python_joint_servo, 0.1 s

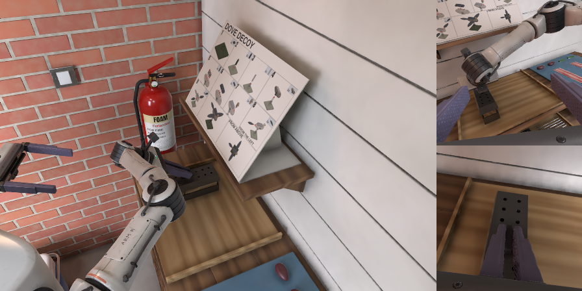R joints 92 7 -106 66 -130 93 110, 668 -171 117, 52 -57 -63, -74 -68 0, 12. L joints 16 36 6 136 -86 67 -23, 398 89 296, 37 -91 -17, -93 -37 -4, 128. Torso joints 362. Camera -29 -520 901, 72 24 -64, 33 -94 2
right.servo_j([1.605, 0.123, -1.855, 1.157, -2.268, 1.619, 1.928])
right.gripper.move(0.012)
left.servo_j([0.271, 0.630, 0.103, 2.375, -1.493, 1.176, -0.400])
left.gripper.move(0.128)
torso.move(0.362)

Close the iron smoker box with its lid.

right.servo_j([1.608, 0.119, -1.854, 1.155, -2.266, 1.628, 1.920])
right.gripper.move(0.006)
left.servo_j([0.267, 0.630, 0.107, 2.378, -1.492, 1.176, -0.401])
